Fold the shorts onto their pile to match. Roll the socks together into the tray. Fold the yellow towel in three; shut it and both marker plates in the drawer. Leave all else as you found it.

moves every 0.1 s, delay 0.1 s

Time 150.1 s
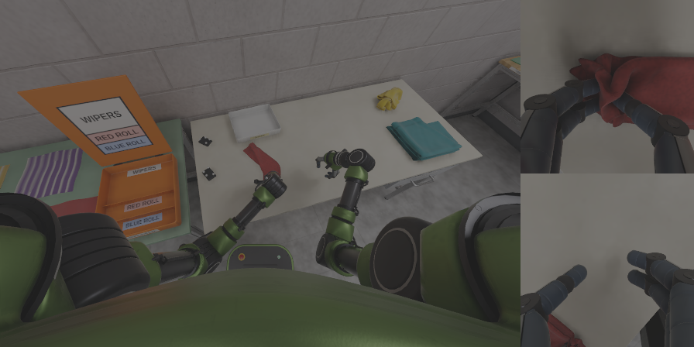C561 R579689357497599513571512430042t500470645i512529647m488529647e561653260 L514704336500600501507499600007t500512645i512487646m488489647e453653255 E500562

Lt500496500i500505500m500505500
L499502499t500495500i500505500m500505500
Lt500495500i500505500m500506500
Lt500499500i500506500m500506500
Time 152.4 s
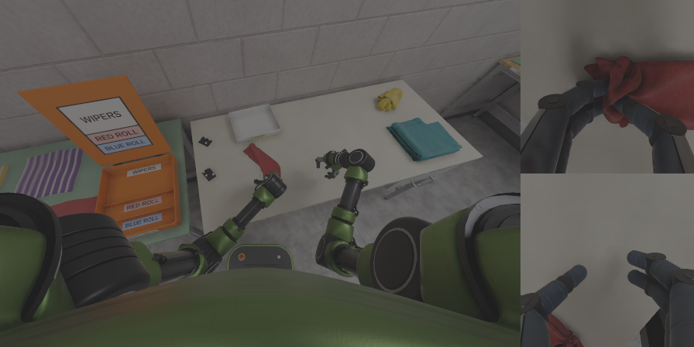C561 R579689356497599513571512430042t500470645i512529647m488529647e560653259 L514705335500600500507500600000t500510645i512496646m488497646e453653255 E500562

R495499492 L495501492 B506493502
R494499491 L494502491 B506493502
R494500489 L493502490 B507493503
R493500487500501500500 L492501489500501500500 B508492504
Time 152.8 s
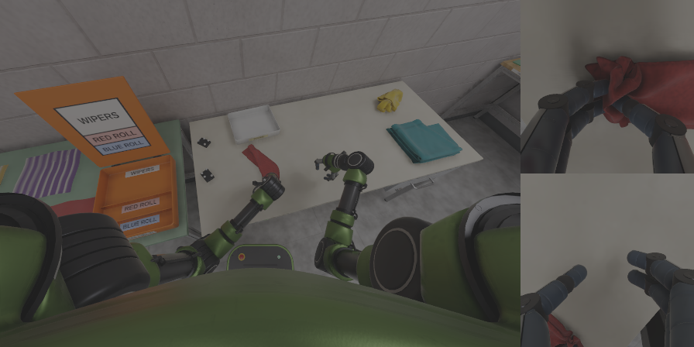C561 R577689354497599513570512430042t500470645i512529647m488529647e559653255 L512705332500600501507499600000t500510645i512496646m488497646e450653252 E500562

R492499487 L492502488 B509490504
R492499487500501500500 L491502488 B509490504
R492500485 L491501488499501500500 B510490504
R491500484500501500500 L490501487 B510489504
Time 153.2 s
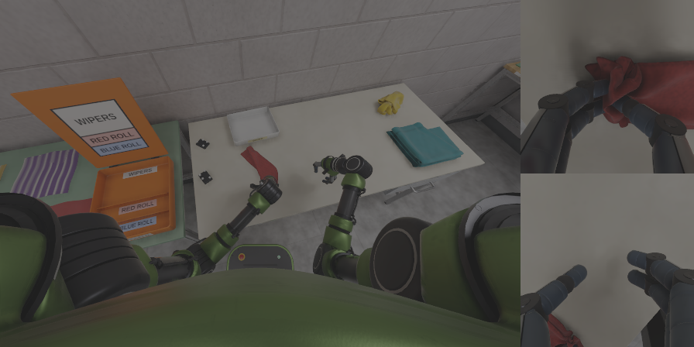C561 R574689349497599514569512429042t500470645i512529647m488529647e557653251 L509705329500600501508499600000t500510645i512496646m488497646e447653249 E500562

R489500484 L489502486500502500500 B511488504
R490499484500501500500 L489502486 B511488504
R490499483500501500500 L489502485 B511488504
R489499483 L489501485500501500500 B511488505
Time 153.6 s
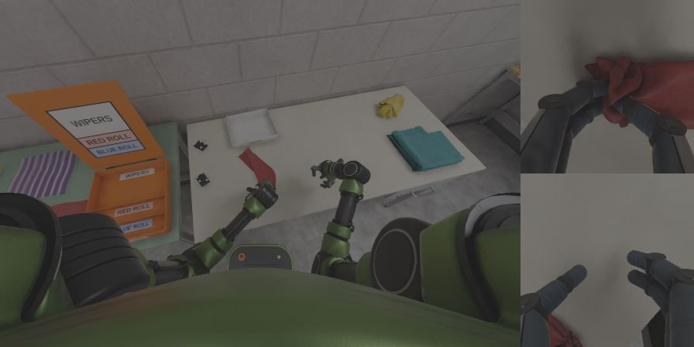C561 R571689344497599514569512428042t500470645i512529647m488529647e555653244 L505705324500600500510500600000t500510645i512496646m488497646e443653245 E500562

R489500483500501500500 L489501485 B512488505
R489500483500501500500 L488502485500502500500 B512487505
R489500483500502500500 L488502486 B512487505
R490499483 L488501485 B511488504
